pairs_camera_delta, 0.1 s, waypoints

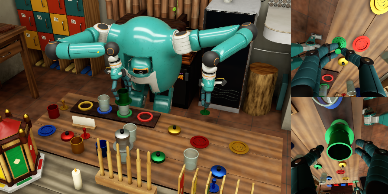R -115 -20 1554, 19 88 43, 51 -47 72, 77, tips 0 -48 145, 12 47 147, -12 47 147. L 287 34 1453, 2 85 53, -4 53 -85, 4, tips 0 11 144, 12 -11 146, -12 -10 146. Base. Camera 1723, -2 -84 -54

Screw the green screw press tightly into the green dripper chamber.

R: position x=-1 y=+3 z=+3 rotation rx=-5.8 ry=-0.3 rz=-13.4 grip=-1 thumb thumb_x=+0 thumb_y=+0 thumb_z=+0 index index_x=+0 index_y=+1 index_z=+0 middle middle_x=+0 middle_y=+1 middle_z=+0 | L: position x=-119 y=-50 z=+1 rotation rx=+0.2 ry=-9.4 rz=-5.3 grip=-4 thumb thumb_x=+0 thumb_y=-10 thumb_z=-5 index index_x=+0 index_y=+10 index_z=-4 middle middle_x=+0 middle_y=+8 middle_z=-3 | base forward=+0 left=+0 turn_left=+0.0
